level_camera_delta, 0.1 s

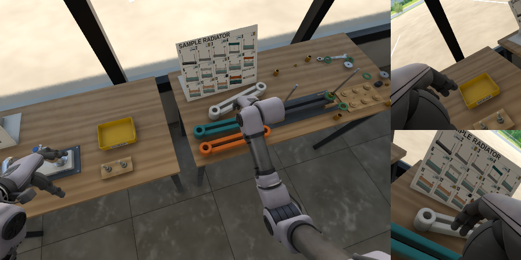R 179 681 397, -6 100 -2, -14 1 99, 59, tips 15 10 124, 24 84 125, 5 84 125, -11 40 66, -27 38 60. L -382 538 123, 19 98 6, 30 0 -95, 96, tips 15 12 123, 26 -105 124, 5 -106 125, -16 -106 122, -40 -102 103. Base. Head -17 64. Camera 874, 0 90 44, 100 0 0

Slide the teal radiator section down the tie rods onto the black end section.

R481551494501491497500t500500500i500500500m500500500r500500500l500500499 L500500500 B500500500 E500500
